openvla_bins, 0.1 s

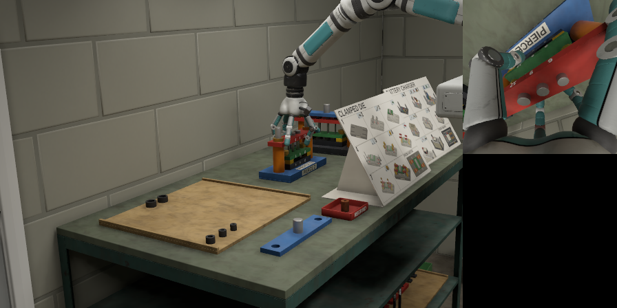R 213 -50 2009, 0 97 26, -83 -15 53, 85, tips 0 -50 147, 113 -35 128, 29 41 147, -29 41 147, -114 -36 128. Base. Camera 544, -4 -97 -23

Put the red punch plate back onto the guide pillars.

128 128 128 128 128 128 138 128 128 128 128 128 128 128 128 128 128 128 128 127 128 127 128 128 128
